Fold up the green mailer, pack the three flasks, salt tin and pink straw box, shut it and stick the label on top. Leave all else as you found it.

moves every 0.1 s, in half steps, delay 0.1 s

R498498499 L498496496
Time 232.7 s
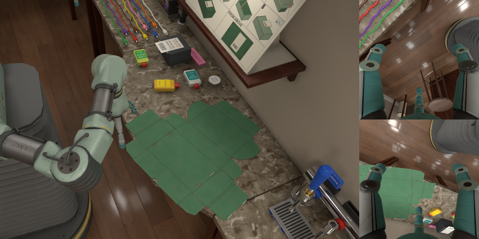C551 R464721420500600500467500594142t500418647i571541647m429541647e452679352 L395720604500600500533500406142t500582647i571459647m429459647e329679584

B500498501
B501492504
R500498494 L498496496 B503484507
B504476511
B505468515
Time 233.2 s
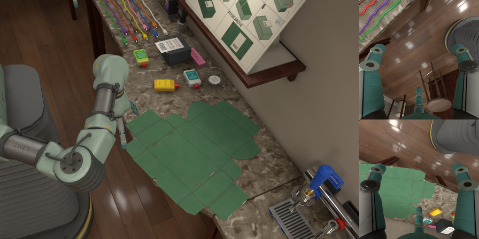C551 R466721418500600500465500594142t500418647i571541647m429541647e454679350 L394721601500600499535499406142t500582647i571459647m429459647e329679581

R501500493 B507461518
B508455521
B509449524
B510444527
B511439529
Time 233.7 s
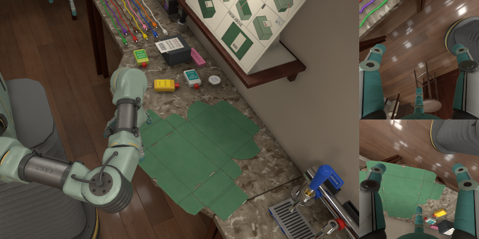C551 R480721406500600500458500591142t500418647i571541647m429541647e471679339 L394720584500600500542500409142t500582647i571459647m429459647e331679561

B511435530
B512432532
B513431533
B513430533
B513429533
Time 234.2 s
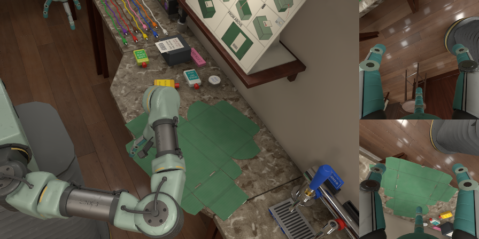C551 R502721391500600500448500585142t500418647i571541647m429541647e501679324 L396720557500600500552500415142t500582647i571459647m429459647e335679528

B513430533
L500496497 B512432532
B512435531
B511438530
B510442528
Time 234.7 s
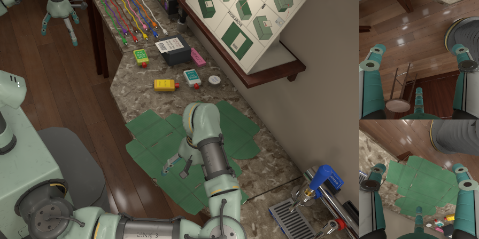C551 R526721379500600500438500578142t500418647i571541647m429541647e533679313 L401720531500600500562500422142t500582647i571459647m429459647e344679494

B509447525
B509453522
B507459519
B506466516
B504474512
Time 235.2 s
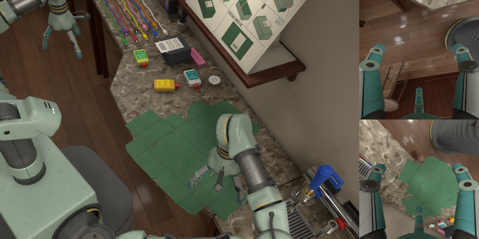C551 R544721372500600500431500573142t500418647i571541647m429541647e558679306 L407720513500600500569500427142t500582647i571459647m429459647e354679470

B503482508
B501489505
hold
hold
hold
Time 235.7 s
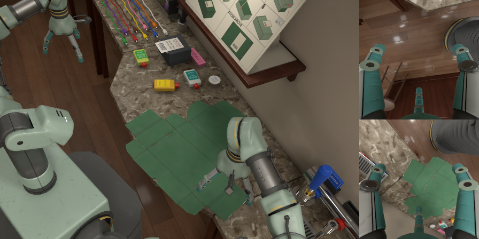C551 R549721370500600500430500571142t500418647i571541647m429541647e566679305 L408720508500600500570500429142t500582647i571459647m429459647e357679462

hold
hold
hold
hold
hold
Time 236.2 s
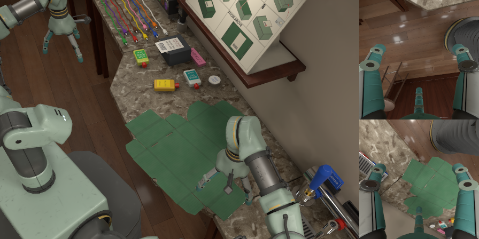C551 R549721371500600500430500571142t500418647i571541647m429541647e566679305 L408720509500600500570500429142t500582647i571459647m429459647e357679463

hold
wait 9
R498494506500492500500 L515504479498488499500t500493500i494503500m506503500
R497494516500484500500 L531514460498476496500t500488500i489506500m511506500
R493506530500470500500 L549522442497462495500t500489500i490506500m510506500
R492522540500460500500 L557526433497456495500t500491500i491506500m509506500
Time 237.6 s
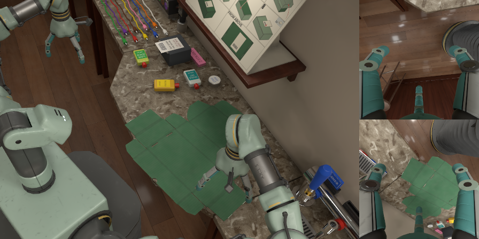C551 R548721372500600500426500568142t500418647i571541647m429541647e566678306 L411722505501600499575499434130t500573647i563463647m437463647e357679463

R490536549500452500500 L561528428495452493500t500494500i491506500m509506500
R490544552500450500500 L562530427495450493500t500495500i490506500m510506500
R489548553500450500500 L562530427496450492500t500495500i490505500m510505500
R487548552503450500500 L562530427495448490500t500493500i490505500m510505500
R487546552503450500500 L563530428495448490500t500492500i490505500m510505500
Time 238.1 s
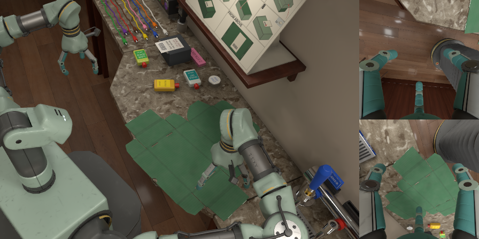C551 R546728383500600499409500541142t500418647i571541647m429541647e566680315 L423728492506600498592494462102t500563647i549471647m451471647e357683463

R489546551503450500500 L562530429494448492500t500492500i490506500m510506500
R490546552500450500500 L564528431495450493500t500492500i490506496m510506496
R489548553500450500500 L562528432495450493500t500492500i490506492m510506492
R489548553500448500500 L562530432496450492500t500491500i489506488m511506488
R489546553503448500500 L560530432495448490500t500491498i496502494m504502494
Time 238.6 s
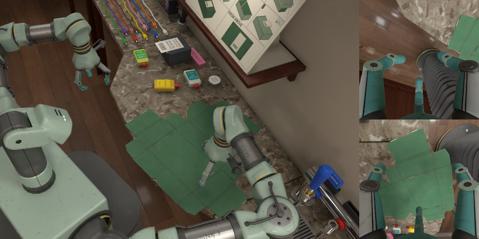C551 R544738394500600499400500507142t500418647i571541647m429541647e565684326 L436735478512599498599488497070t500551647i534480642m466481642e360686465

R489546551502450501500 L560530432495448490500t500488492i497502494m503502494
R489546551502450501500 L560528432494448492500t500488489i498501496m502501496e543508518
R490546552501450498500 L560528435495450493500t500489489i499501499m501501499
R489548553501450498500 L558530437495450493500t500490497i493505496m507504496
R489546553501450498500 L557530438495450493500t500502502i500500499m500500499
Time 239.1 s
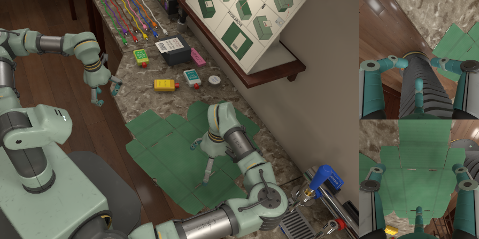C551 R542748405500600500404500471142t500418647i571541647m429541647e562688336 L448741466517599500594484531050t500533635i528484634m472484634e367688468

R489546553500450500500 L556530437496448492500t500501499i500500499m500500499
R489546553500450500500 L556528437496448492500t500501495
R489548551502450501500 L554530436496448492500t500498495
R488550548503452500500 L553528437495450493500t500499498
R491550542503458500500 L553530437495450493500
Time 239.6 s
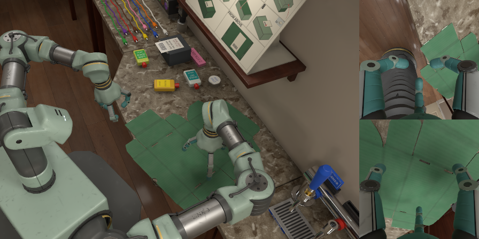C551 R540758416500600499420499440142t500418647i571541647m429541647e557692347 L459748454521598504576481562047t500532632i527484633m473484633e378692472

R494548529501472498500 L552530439495450493500
R497546513 L549530439496448492500
R499542504 L547528438496448492500
R500542497 L546528436496448492500
R500538497 L544528435496450492500
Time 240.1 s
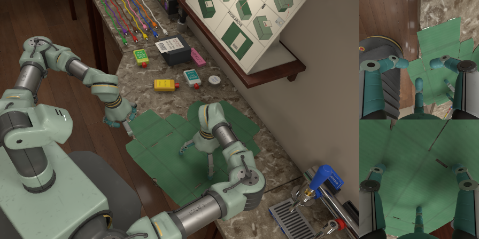C551 R539768421500600500430500428142t500418647i571541647m429541647e554697353 L469754442523597509549480585047t500532633i527484633m473484633e395698474

R500534497 L543530437496450492500
R498536496 L540530437496450492500
L539532439496450492500
R500536494 L539530439496450492500
Ri498498501m500498501 L534530437495450490500e593528474
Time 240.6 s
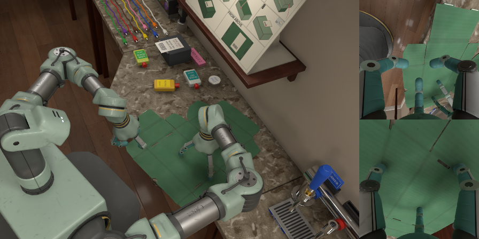C551 R539769422500600501430501429142t500418647i572542646m429543646e554699353 L477760430524596515516480597047t500532633i527484633m473484633e414706472

Rm500497501 L533530436495450490500e595514471
Rt500499500 L532530438495452490500e594508466
Ri497497502m500496501 L529534446496458492500e584506469
L525536458498466493500e569506471
L518536476498478496500e542506481
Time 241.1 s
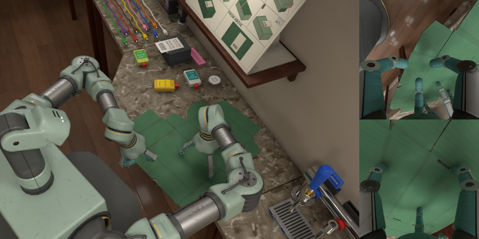C551 R539769422500600501430501429142t500418647i572542645m429543646e554699353 L483767418524595521483483597047t500532633i527484633m473484633e432710466

Ri496496503m500495501 L512534492e519506490
L507524501
hold
Rm500495501 L502504501500500500500
Ri496496502
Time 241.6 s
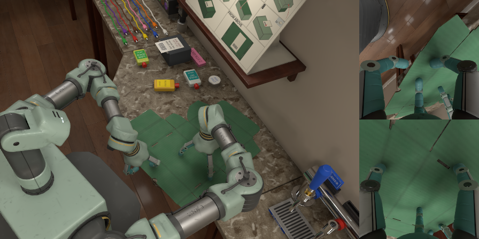C551 R539769422500600501430501428142t500418647i572542646m429542646e554699354 L485772416524594522476484596047t500532633i527484633m473484633e438711464

Rm500494501
Ri495495502
Rt500499500
Ri495495503 L502500501m499500500
Rm500494502 L503500503
hold
Ri494495503
hold
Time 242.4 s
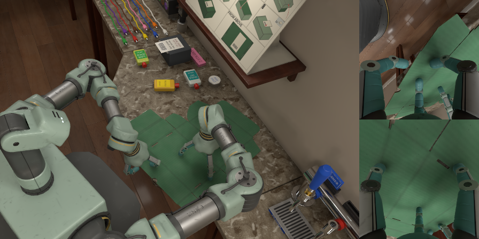C551 R539769421500600500430500428142t500417647i572542646m429541647e554699354 L486773416524594522476484596048t500532633i527484633m472484632e438711464

hold
Rt500500499 L509498508
L516498516e497488503
Ri494494503m501494501 L519492518e499478504
Rt500501500 L517484517e502470504
Rt500501501 L516476516i498501499e502468504
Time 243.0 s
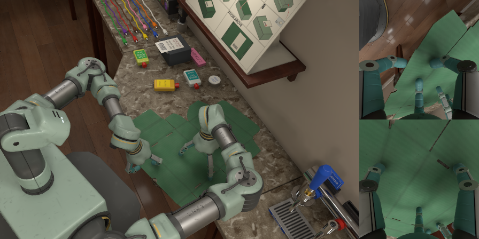C551 R539769421500600500430500428142t500417645i572542646m429541647e554699354 L487772418524594522476484596049t500532633i530483634m472484632e437710464

Ri493494503 L515468513
L515460513i497502498
Rt500502501 L517454514499498502500i496503498
R500536497500500500500 L520452517497498503500i494504497
L524452521496500505500i492505497
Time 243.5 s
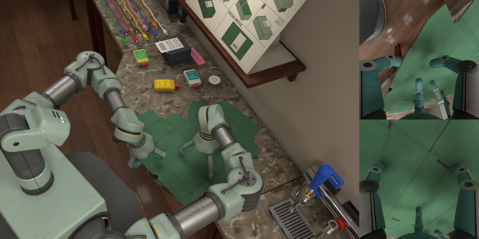C551 R539769421500600500430500428142t500417646i572541646m428541646e554699354 L490766421523595522475484596052t500532633i533481634m472484632e438704465

Rt500502502m502494502 L531454526495500503500i491505496
Rt500503502i492494504 L534458531493500505500i490505496
L540466536493500505500i489505496
Ri492493504 L543474539495500506500i490505496
R500536494 L545484540495500506500i490504496
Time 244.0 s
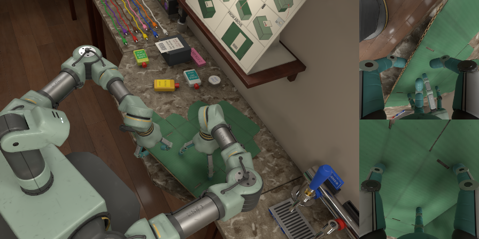C551 R539769422500600500430500429142t500417647i572542646m428541646e554699354 L495758426520596519476486596049t500532633i530483633m472484632e437699466

Rt500503501 L545494540495500506500i491504496
Rm503494502 L545502540
L542510538496500505500
L535518532496500505500
Rt500504501 L532526527495500503500
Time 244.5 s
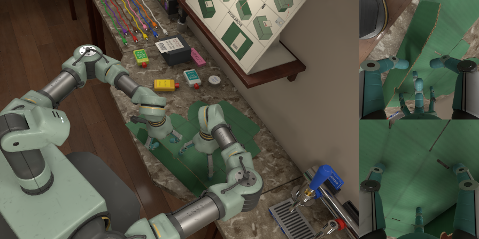C551 R539769422500600500430500429142t500417646i572541646m428541646e554699354 L503758433516597516476488596047t500532633i526484632m472484632e438698466

Ri491493504m503494503 L526532522495500503500i495503498
L521532518
Ri491492504m504494503 L515524513i497502499
L508512509i497501501
Rt500505502 L500496500503500500500i497501502
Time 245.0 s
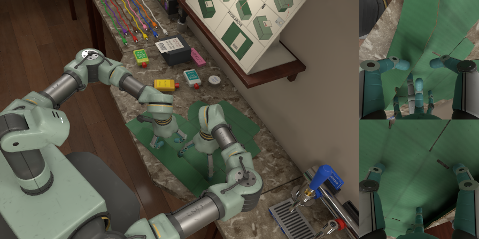C551 R539769421500600500430500428142t500417646i571541646m428541647e554699354 L507762436514598513476491597046t500532633i526486629m472484632e439701465

L489480491505500497500i497501503
L475470477507500495500i498500503
Rt500506502 L462468465506500492500i499500502
Rm504494502 L452476454506500492500i500499502
L448490451506500492500
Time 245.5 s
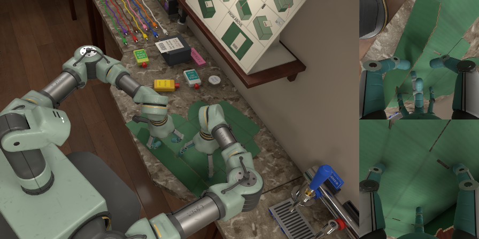C551 R539769422500600500430500428142t500417646i572542646m428541647e554699354 L503758433517597516476488596045t500532633i524486632m472484632e438698466

Rt500506503i490491505 L449508449506500492500i502498502
Rm505494502 L454518456505500494500i502499501
L467518467i502499500
L483510483501500498500i502500499
hold
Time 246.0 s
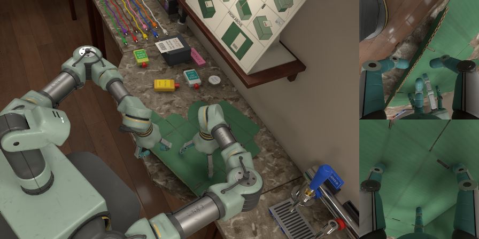C551 R539769422500600500430500429142t500417647i572542647m428541646e554699354 L494759424522596520476486596047t500532633i526484634m472484632e437699466

Rt500506502 Li501500499
hold
Rt500507502m506494503
Ri489490504 L496492499493498499500
L486480501480492496500
L477468502468488491500
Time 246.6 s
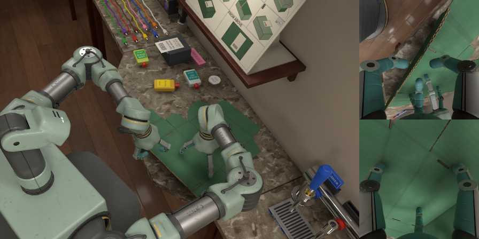C551 R539769422500600500430500429142t500418646i572542647m428541646e554699354 L493759424522596519475486596048t500532633i527484632m472484632e436700466

Rm506493504 L471462504461486491500
L466464503457484490500
L465468502457484490500
Rm507493504 L463476500455484488500
Ri488489505 L462484502455484488500
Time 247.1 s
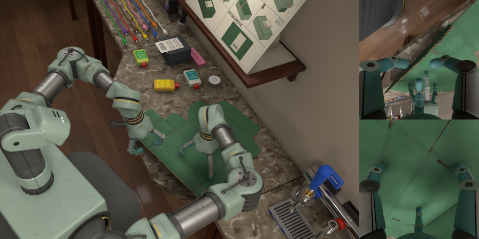C551 R539769422500600500430500429142t500417646i572542646m428541647e554699354 L488753423527596497466512593048t500532633i527484632m472484632e420705471

L462492502455484488500e394544502
Rt500508503m507493503 L462498505455484488500
L467504509457484490500
L471510512455484491500
Ri487489506 L479516519457484490500
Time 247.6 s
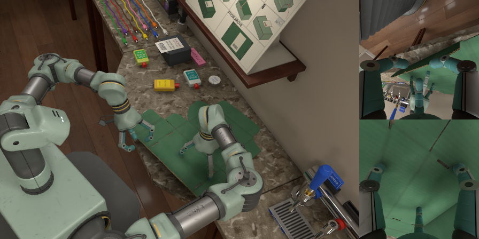C551 R539769422500600500430500429142t500417646i572542646m429541647e554699354 L480751423536589472459543581048t500532633i527484632m472484632e399714472

L485518527455484488500
L490522533455482488500
R500536494 L495524537455482488500
L506520542464486490500
Ri486488505 L522514542
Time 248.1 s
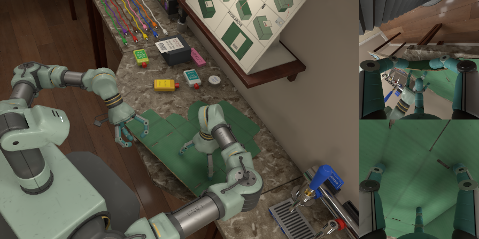C551 R539769422500600500430500429142t500418646i572541646m429541646e554699354 L477754428547573451455568558048t500532633i527484632m472484632e382722468

L539506543490496497500
Rt500509503 L549502541
L556498536
L561498527
Ri485488505 L564498517
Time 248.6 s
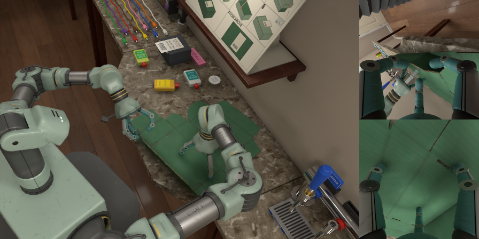C551 R539769422500600500430500429142t500418646i572541646m429541646e554699354 L484756436551567445455575549048t500532633i527484632m472484632e385725467

Rm508492503 L566500506
L565500492
Ri485488506 L559500477t500501500
Rm508492504 L554500464
Ri484487506 L544500454
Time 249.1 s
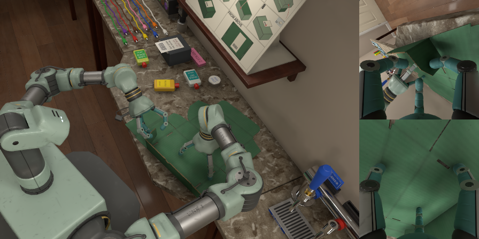C551 R539769422500600501430501429142t500418646i572541646m429541646e554699354 L496756437551567445455574549048t500532633i527484632m472484632e397727468

L534500447
Ri484487506 L522498446
L514498449t500499500
Rm508491504 L505500457
L500500469
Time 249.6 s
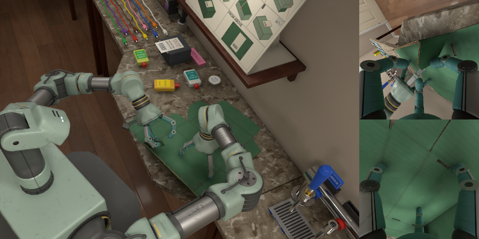C551 R539769422500600500430501429142t500418647i572542646m429541646e554699354 L502756427551567446455574550049t500533633i527484632m472484632e404729467

Ri483487507 L500500482
Rt500510503m509491505 L500498506
L500498534
L491494558t500500501
Ri483486506 L477490567
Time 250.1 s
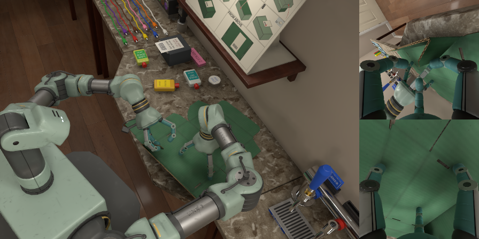C551 R539769422500600500430500429142t500418646i572542647m429541647e554699354 L502756425551567446455574550048t500532632i527484632m472484632e404730466

L458480562
L443468549
L445466535t500500499
Rm509491504 L462474517
hold
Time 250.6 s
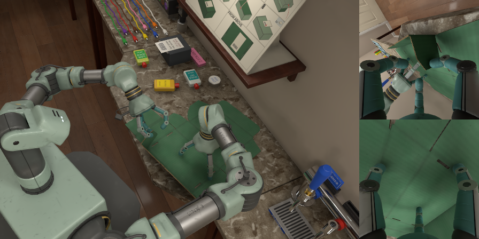C551 R539769422500600500430500429142t500418646i571541647m429541647e554699354 L494752436551567446455574549048t500532633i527484632m472484632e395725468

Ri482486505
hold
hold
L504490508503500503500
Rt500509503m510491503 L507486519508498506500
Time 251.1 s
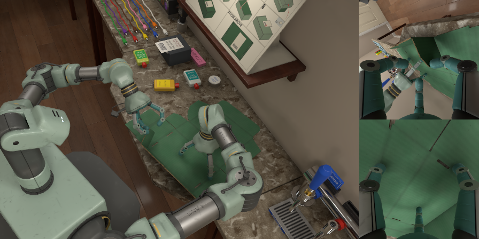C551 R539769422500600500430500429142t500418646i571541646m429541647e554699354 L492750437551567446455574549048t500532632i527484632m472484632e393724469

L522496542518498513500
Ri482486506 L535518564527498518500
L551538582534498521500
L560548590539498525500
L565554591541496526500
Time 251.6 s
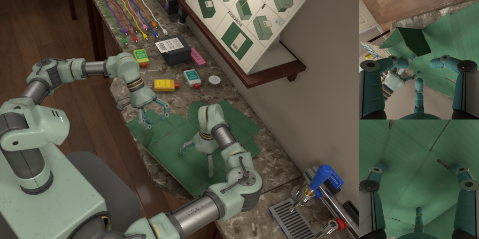C551 R539769422500600500430500429142t500418646i571541646m429541646e554699354 L496752446545577455449564558048t500532632i527484632m472484632e400719471

Rm510491505 L563554590541496526500
L558550583538496524500
L553546576534496521500
Ri482486507m511490505 L547542563530498517500
L540538552525498513500
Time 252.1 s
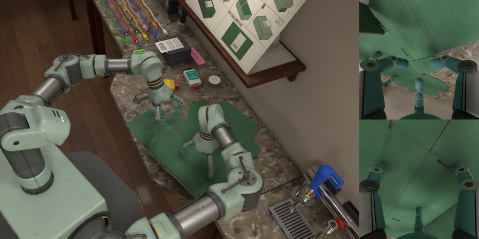C551 R539769422500600500430500429142t500418646i571541646m428541646e554699354 L507763464532592478439538570048t500532632i527484632m472484632e419712470

L528536532518498510500
L518534513
L509526502
Ri481487506
Rt500509504
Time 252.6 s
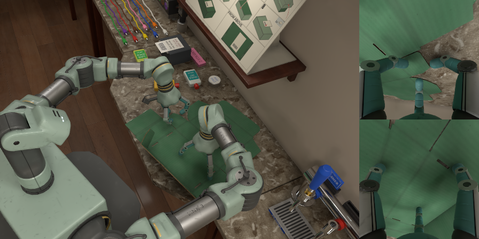C551 R539769422500600500430500429142t500418646i571541647m429541646e554699354 L513770471526596489436525573048t500532632i527484632m472484632e428712468

hold
Rm511491505
Rt500509503
L508502494t500501501
L516502484
Rm512491505 L518502481t500501502
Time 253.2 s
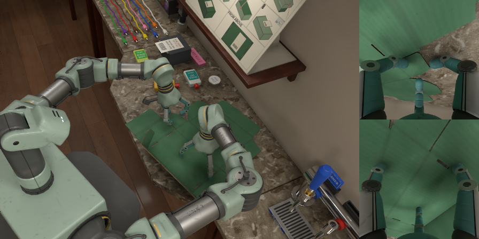C551 R539769422500600500430500428142t500418647i571541647m429541647e554699354 L513771471526596489436525573048t500532632i527484632m472484632e429712467

Rt500508502
L509498489
Ri482487505 L508488491
Rt500508503 L508478491t500498500
L511466491
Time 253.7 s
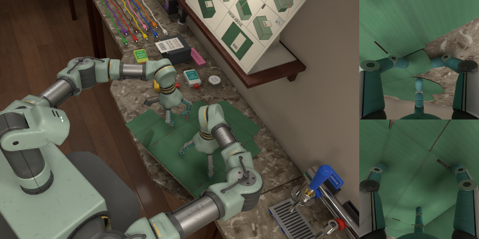C551 R539769422500600500430500429142t500418646i571541647m429541647e554699354 L515770469525596490436525573050t500535634i527484632m472484632e430712467

L514456486t500495498
Ri481488506 L518450481t500493498
Rt500507503 L526450475
L533454467t500492497
Rt500507502 L540460458t500491498
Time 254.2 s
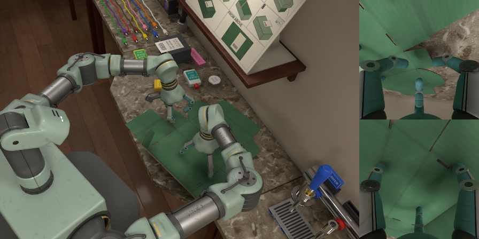C551 R539769422500600500430500429142t500418647i571541646m429541647e554699353 L516762468525596490435525572051t500536634i527484632m472484632e432707467

L546470452t500491499
L549482448t500493501
L551494446t500497503
Rm512492504 L549506448t500502504
L547516451
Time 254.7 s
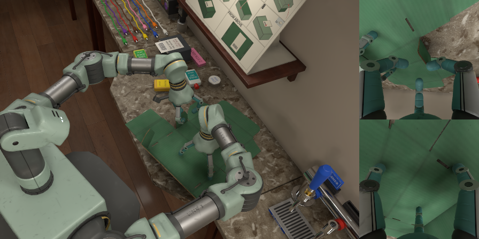C551 R539769422500600500430500429142t500418646i571541646m429541647e554699354 L525755458525596490436525573042t500524630i527484632m472484632e441703464

L543526455t500506503
Ri481488507 L539536457t500506503
L534540463t500505501
L527542471
L521542478t500503501
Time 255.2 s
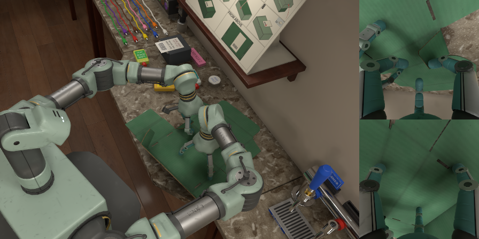C551 R539769422500600500430500429142t500418646i571541647m429541646e554699354 L532760450525596489436525573047t500530634i527484632m472484632e448706460

L516538484
Rm513492505 L509530489t500502501
L505518494
Ri481489506 L496498505
L486470517
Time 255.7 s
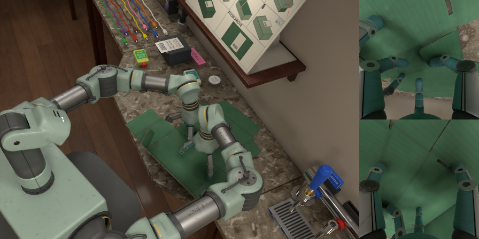C551 R539769422500600500430500429142t500418646i571541647m429541646e554699354 L535767447526596489436525573049t500533635i527484632m472484632e450711457

L474450531
L462444542
Ri481488505 L455450551
Rt500506503 L447462557t500499499
L442472553t500499498
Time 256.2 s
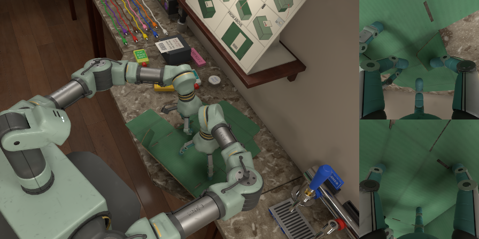C551 R539769422500600500430500429142t500418646i571541647m429541646e554699354 L530759453526596489436525573049t500533635i527484632m472484632e445706461

L434484541499500502500t500499498
L423496529495500503500
Ri481489506 L408504525493500505500
Rt500506502 L394514526493500505500
Rm514492505 L384524525494500508500
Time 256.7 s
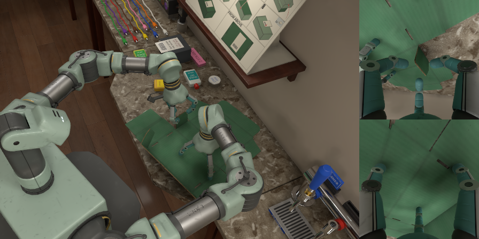C551 R539769422500600500430501428142t500418647i571541646m429541646e554699354 L516756461525596488436526572048t500532633i527484632m472484632e432704468

L384532525494500508500
Rt500505501 L388538524494500508500
L398538521494500508500
L411536519494500508500
Rt500505502 L423534516495502506500
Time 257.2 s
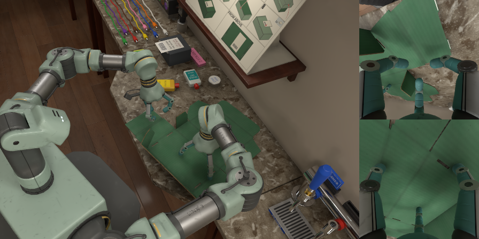C551 R539769422500600500430500429142t500418646i571541646m429541646e554699354 L493762466521596484435526571048t500532633i527484632m472484632e411707472

L437532512496502505500
L454532508496500505500
L476532501
L493526496
hold
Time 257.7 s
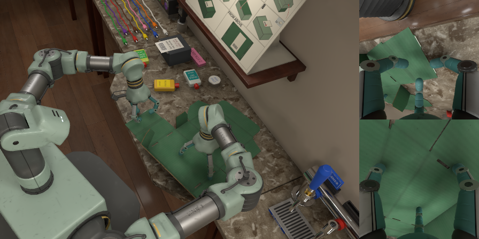C551 R539769422500600500430500429142t500418646i571541646m429541646e554699354 L481768469518597481434526570048t500532633i527484632m472484632e401710473

Ri480489507 L503508497
hold
hold
hold
L511502491
Ri480490506m514492506 L518500481
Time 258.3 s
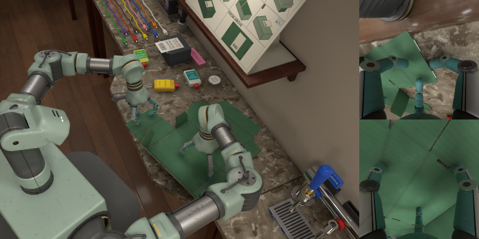C551 R539769422500600500430500429142t500418646i571541647m429541646e554699354 L481771468517597481434526570048t500532632i527484632m472484632e401711473

L518500481t500501501
hold
Rm514492505 L509492492t500499501
L508484494
L509472492t500496500
